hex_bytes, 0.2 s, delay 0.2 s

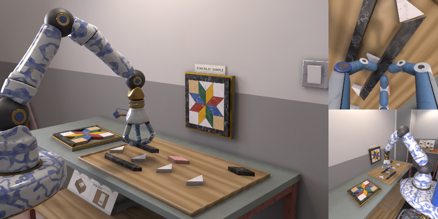R -106 427 1310, 2 100 2, 77 -3 64, 24, tips 0 -22 132, 15 11 131, -15 11 130. Base. Camera 491, -1 22 98, 100 2 0

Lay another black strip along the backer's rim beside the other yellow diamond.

A84896812800800800EFE800800800800800800800800800800800800
